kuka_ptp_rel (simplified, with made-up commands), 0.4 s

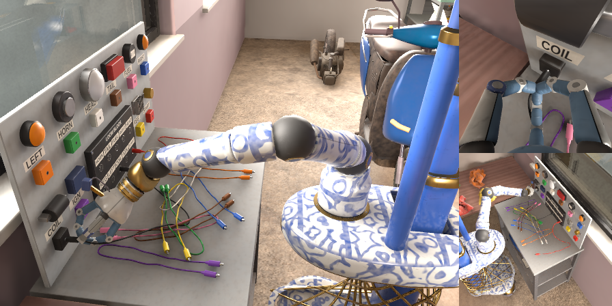R joints -60 58 -61 89 115 45 38, 695 331 92, 63 50 -59, 24 -85 -47, 0, tips 0 -6 133, 7 5 130, -7 7 134. Torso joints 422. Base. Camera 265 972 742, 11 -85 -51, -99 -13 1

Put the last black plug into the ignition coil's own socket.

PTP_REL {A1 0.75, A2 0.22, A3 0.23, A4 -0.80, A5 -0.28, A6 0.10, A7 0.25}
GRIP(1.4)
